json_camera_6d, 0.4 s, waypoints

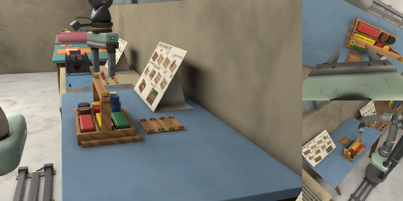R -152 -97 1009, 0 96 28, -66 -21 72, 80. Base. Camera 441, 0 -96 -28
{"arm": {"position": [-0.152, -0.097, 1.009], "rotation": [-0.753, 0.188, -0.631, -0.658, -0.212, 0.723], "gripper": 0.080}, "base": [0.000, 0.000, 0.000]}

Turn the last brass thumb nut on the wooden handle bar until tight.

{"arm": {"position": [-0.152, -0.128, 1.000], "rotation": [-0.753, 0.184, -0.631, -0.658, -0.213, 0.723], "gripper": 0.080}, "base": [0.000, 0.000, 0.000]}
